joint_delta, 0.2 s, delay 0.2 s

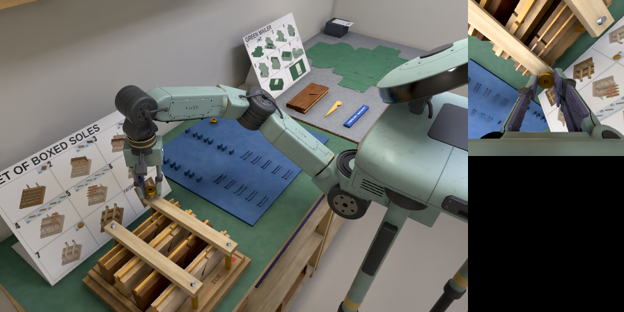R joints -2 118 -79 70 -66 109 -53, 637 367 176, 0 0 -100, 74 67 0, 28. Torso joints 601. Base. Camera 92 779 831, 44 -63 -64, -80 -59 3

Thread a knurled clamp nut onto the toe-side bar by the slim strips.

R505493500510500493503490 B500500500
